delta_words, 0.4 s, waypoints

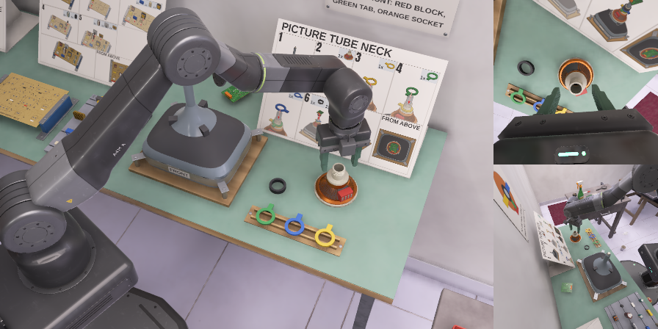R 174 1021 814, 0 100 0, 98 0 17, 62. Base. Camera 1878, -3 78 62, 100 4 0

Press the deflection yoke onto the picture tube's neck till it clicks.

R down 33 B500500500
